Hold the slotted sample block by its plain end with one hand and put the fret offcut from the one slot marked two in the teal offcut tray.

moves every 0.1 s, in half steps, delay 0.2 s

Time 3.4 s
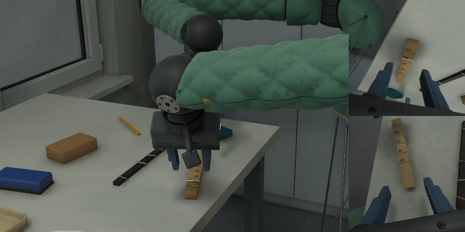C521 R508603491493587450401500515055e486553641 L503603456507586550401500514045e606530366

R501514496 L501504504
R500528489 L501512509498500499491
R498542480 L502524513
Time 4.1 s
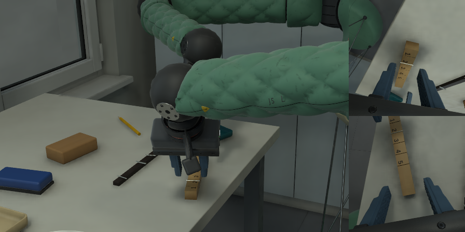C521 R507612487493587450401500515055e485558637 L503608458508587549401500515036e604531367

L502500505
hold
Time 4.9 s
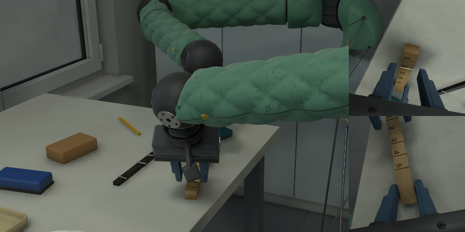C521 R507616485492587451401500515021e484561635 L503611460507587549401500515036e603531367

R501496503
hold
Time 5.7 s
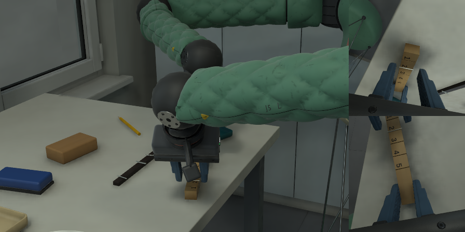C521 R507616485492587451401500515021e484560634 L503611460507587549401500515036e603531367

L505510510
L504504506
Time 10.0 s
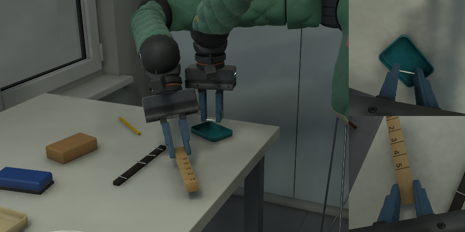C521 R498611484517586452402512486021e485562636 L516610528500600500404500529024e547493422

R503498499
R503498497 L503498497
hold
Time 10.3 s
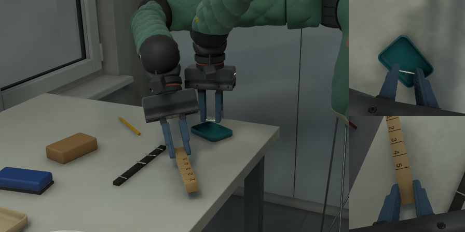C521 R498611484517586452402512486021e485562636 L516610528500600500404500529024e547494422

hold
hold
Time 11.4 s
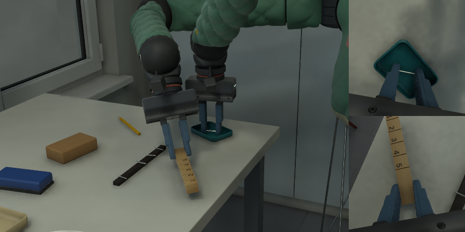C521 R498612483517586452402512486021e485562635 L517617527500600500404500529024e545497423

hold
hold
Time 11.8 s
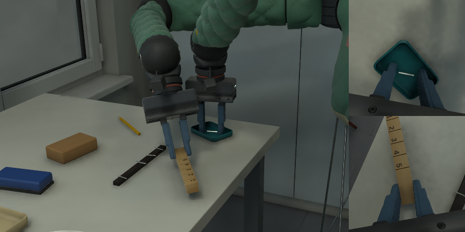C521 R498612483517586452402512486021e485562635 L517617527500600500404500529034e545498423

hold
L501498503
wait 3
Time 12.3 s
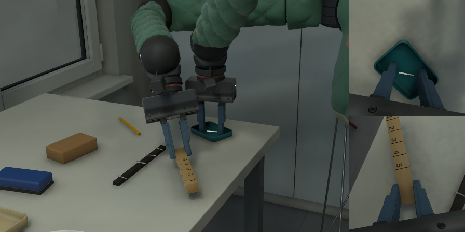C521 R498612483517586452402512486021e485562635 L517617527500600500404500529034e545498423

L502480501
L504460499
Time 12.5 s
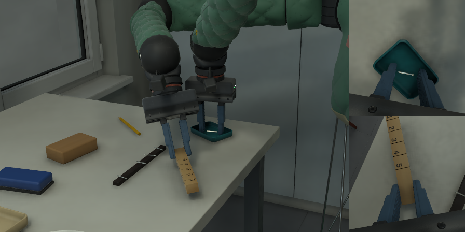C521 R498612483517586452402512486021e485562635 L517617527500600500404500529034e545498423

L518436498e526472486
R506496500500502500500 L536422494e539462480
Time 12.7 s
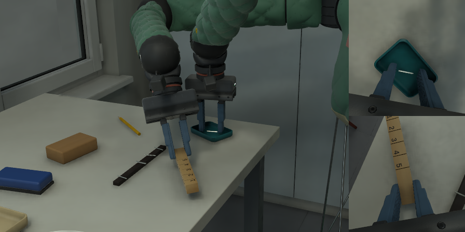C521 R498612483517586452402512486021e485562635 L517615527500600500404500529034e545497422

R520498503501510504500 L562424488e549462470
R537500504499518508500 L583438480
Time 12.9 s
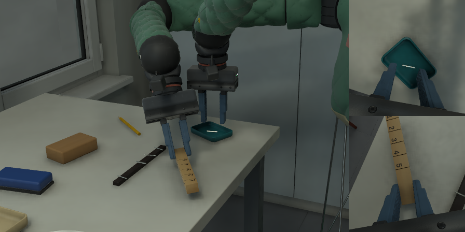C521 R498612483517586452402512486021e485562635 L519608527500600500404500529034e548494421

R540504506500524511500 L590450479
R532508505500526511500 L588456478
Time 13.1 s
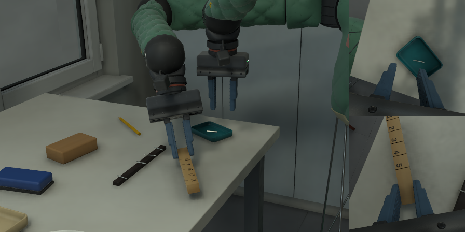C521 R501612483513586451401510491021e485561635 L526601525500600500404500529034e554489418

R522514504500524511500 L569468484
R516516503499522508500 L548478491e524490485
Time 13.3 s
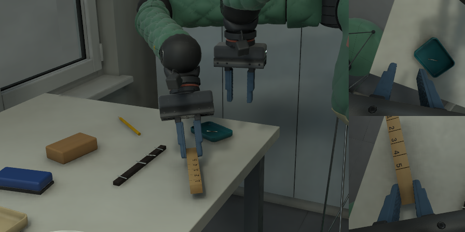C521 R505612484505587450400506500021e485559636 L535596523500600500404500529034e560485415

R508510503500516506500 L522488497e508496494
R504506501501510504525
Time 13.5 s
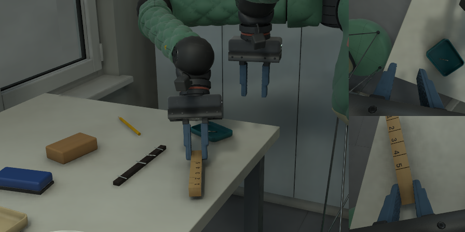C521 R507614484497587450400502509021e484558635 L542593521500600500404500529034e565483411

R502500501
hold
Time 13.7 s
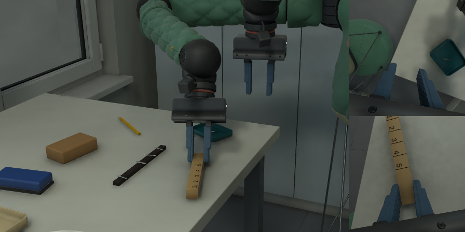C521 R507616484493587450401500514021e484558634 L543592521500600500404500529034e567482411

hold
hold
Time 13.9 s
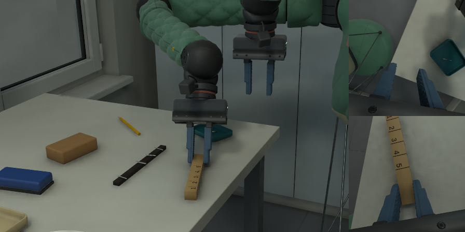C521 R507616484492587451401500515031e484558633 L543592521500600500404500529034e567482411

hold
L502498501
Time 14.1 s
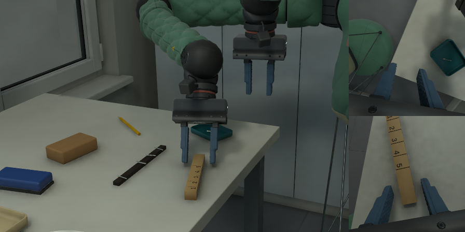C521 R507616484492587451401500515046e484558633 L543592521500600500404500529034e567482411

hold
R502496501
R502482501
R502464501e498484499
R501442498e499470502
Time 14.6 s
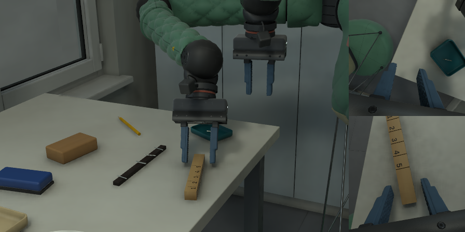C521 R507616484492587451401500515046e484558634 L543592521500600500404500529034e567482411

R502424494e499460496
R500414489e500454487
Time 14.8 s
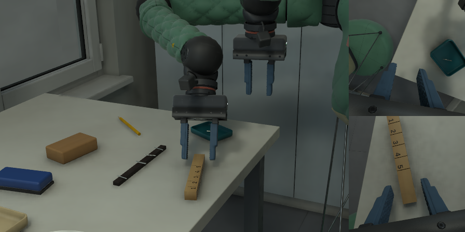C521 R507613484492587451401500515046e484556634 L543592521500600500404500529034e567482411

R498418487
R498434489
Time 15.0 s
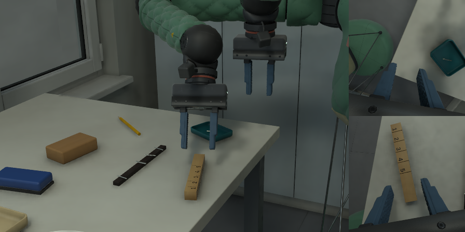C521 R507605484492587450401500515046e484552633 L543592521500600500404500529034e567482411

R497452490
R499474496
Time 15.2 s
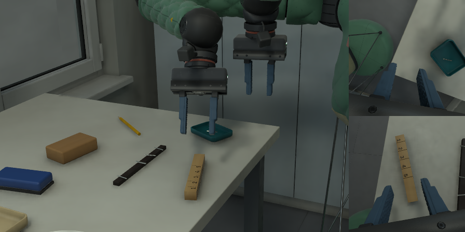C521 R507597482492587451401500515046e484546632 L544592521500600500404500529034e567482411

L501498503
hold
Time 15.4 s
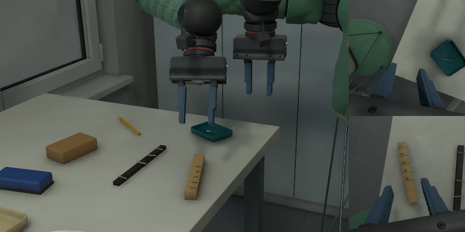C521 R506592481492587451401500515046e484544631 L543592521500600500404500529034e567482411

hold
hold
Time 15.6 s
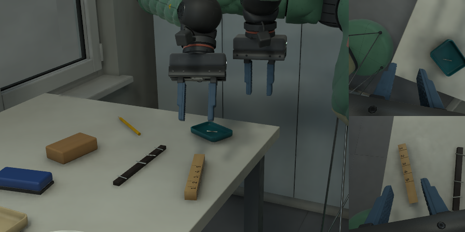C521 R506591481492587451401500515046e484543630 L543592521500600500404500529034e567482411

hold
R501498503
R502498505
hold
R501496503
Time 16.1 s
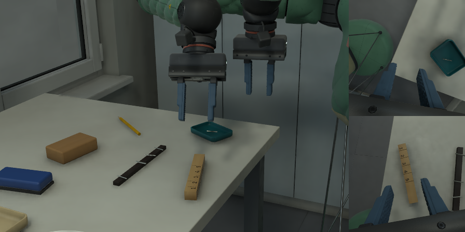C521 R506591481492587451401500515046e484543630 L543592521500600500404500529034e567482411

hold
hold
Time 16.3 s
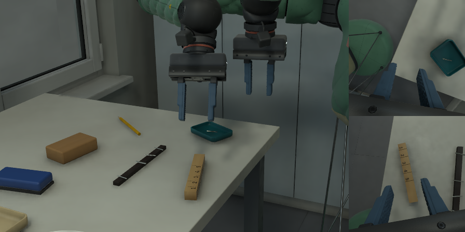C521 R506591481492587451401500515046e484543631 L543592521500600500404500529034e567482411

hold
hold
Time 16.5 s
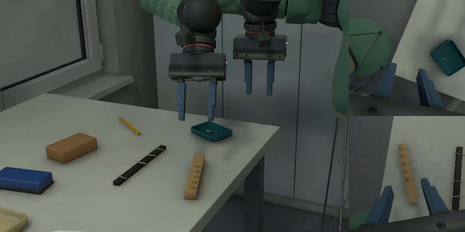C521 R506591481492587451401500515046e484543631 L543592521500600500404500529034e567482411

hold
hold
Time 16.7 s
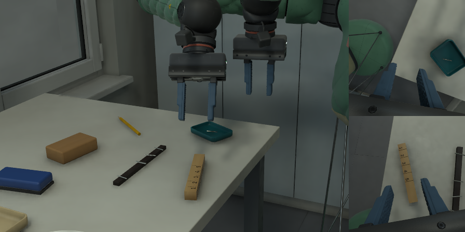C521 R506591481492587451401500515046e484543631 L543592521500600500404500529034e567482411

hold
hold
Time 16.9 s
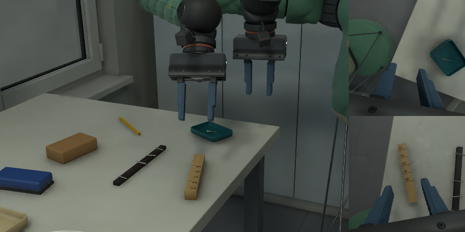C521 R506591481492587451401500515046e484543631 L543592521500600500404500529034e567482411

done
